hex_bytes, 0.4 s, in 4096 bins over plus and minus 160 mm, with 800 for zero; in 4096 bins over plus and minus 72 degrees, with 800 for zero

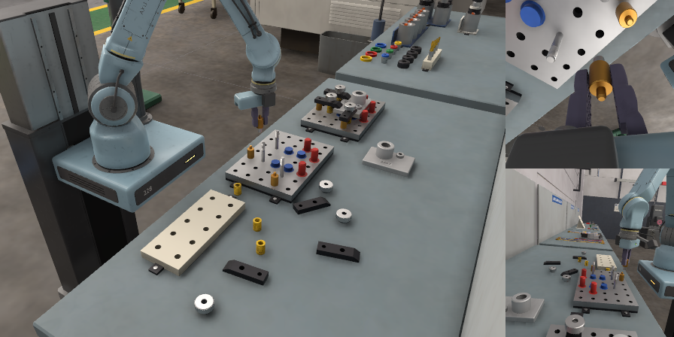R 31 542 1051, 1 100 0, -91 0 -41, 19. Base. Camera 667, 0 56 83, 100 0 0

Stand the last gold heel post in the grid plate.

6E36D0A338007FB7FBFFF800800800
